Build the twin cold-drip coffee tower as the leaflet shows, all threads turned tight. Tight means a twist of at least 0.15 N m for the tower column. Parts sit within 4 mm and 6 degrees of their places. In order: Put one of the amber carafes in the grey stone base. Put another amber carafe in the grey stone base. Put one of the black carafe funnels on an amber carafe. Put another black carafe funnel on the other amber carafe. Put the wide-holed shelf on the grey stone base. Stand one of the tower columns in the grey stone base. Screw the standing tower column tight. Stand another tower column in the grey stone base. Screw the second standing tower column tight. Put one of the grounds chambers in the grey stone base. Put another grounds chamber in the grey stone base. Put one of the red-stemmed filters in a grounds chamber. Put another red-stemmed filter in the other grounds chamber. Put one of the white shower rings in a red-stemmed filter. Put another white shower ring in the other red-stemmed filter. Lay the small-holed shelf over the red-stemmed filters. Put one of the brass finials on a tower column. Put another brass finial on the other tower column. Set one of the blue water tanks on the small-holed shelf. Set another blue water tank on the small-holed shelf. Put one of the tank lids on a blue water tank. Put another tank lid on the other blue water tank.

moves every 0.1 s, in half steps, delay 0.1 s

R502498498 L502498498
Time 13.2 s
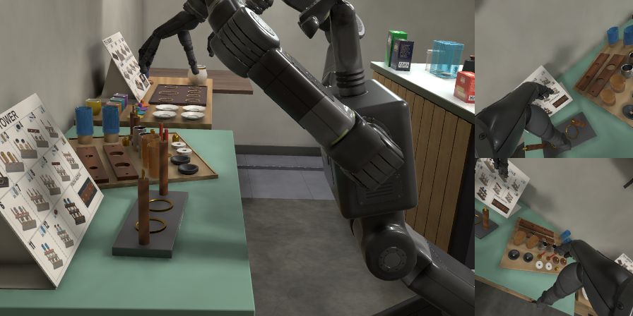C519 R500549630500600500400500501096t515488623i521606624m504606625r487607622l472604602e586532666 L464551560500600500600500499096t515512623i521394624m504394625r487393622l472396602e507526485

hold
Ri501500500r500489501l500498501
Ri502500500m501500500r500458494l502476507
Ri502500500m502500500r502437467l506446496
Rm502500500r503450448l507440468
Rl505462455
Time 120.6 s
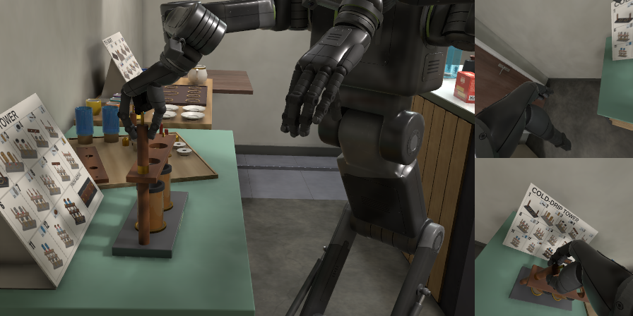C519 R460570489500600500402499519016t514531624i524561626m506562624r490543556l478542551e471523562 L532548439500600500569500572096t515512623i521394624m504394625r487393622l472396602e628492447

R500498504500436498500t500498500i500502499m500502500
R500498504500414498500t500496500i500505500m500504500r500500501
R500498504500402500500t501496500i500505500m500504500r500497503l500499501e468492585
R500500504500398500500r500498506l501498505
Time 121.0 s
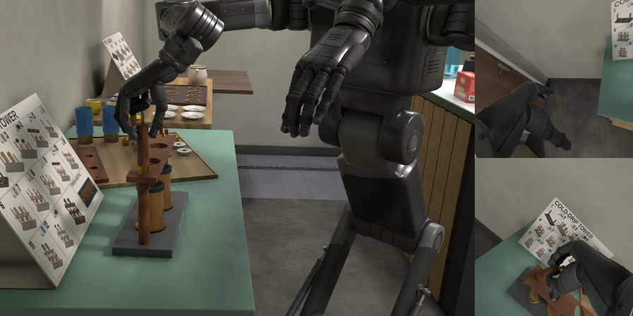C519 R460570488500600500403500475021t513528624i524564625m506565624r490543556l478542551e466523573 L532548439500600500569500572096t515512623i521394624m504394625r487393622l472396602e628492447

R502498504500398498500t501499500m500501501r500499504l500498504
R502498504498398498500i500501500r500500503l501498506
R500498502498404498500r500500502e491490546
R500498502498414498500r500500502l501500504
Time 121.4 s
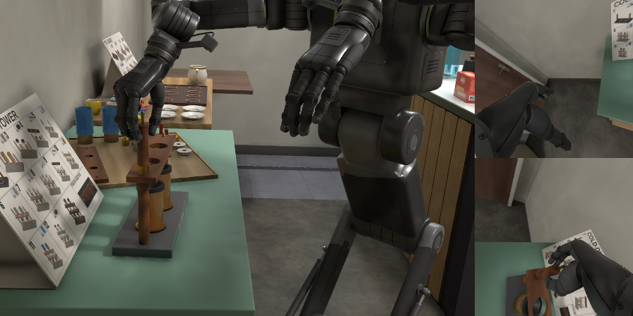C519 R460570489500600501447501415027t515525624i524567625m506568625r490540561l478539556e462523588 L532548439500600500569500572096t515512623i521394624m504394625r487393622l472396602e628492447

R500496502498418500500r500500502l500500502
R500500502498418500500r500500502
R500498500500418498500r500500502
R502498500500414498500r500500502
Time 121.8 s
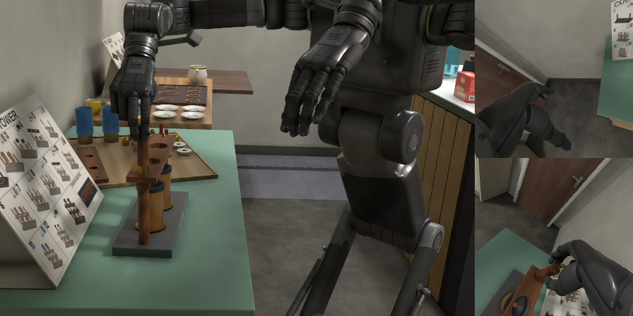C519 R460570489499600500507500400027t515525624i524568625m506567625r490540564l479539559e461523590 L532548439500600500569500572096t515512623i521394624m504394625r487393622l472396602e628492447

R502498500498410500500
R502498502498404500500
R502498502500400500500
R504496502500424500500
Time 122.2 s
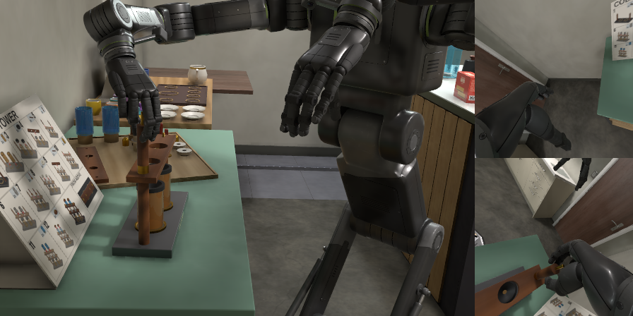C519 R460570489500600500567500426027t515525624i524568625m506567625r490540566l479539560e465526577 L532548439500600500569500572096t515512623i521394624m504394625r487393622l472396602e628492447

R504496502500466500500
R500498504500492502500
hold
Ri500499500m500499500
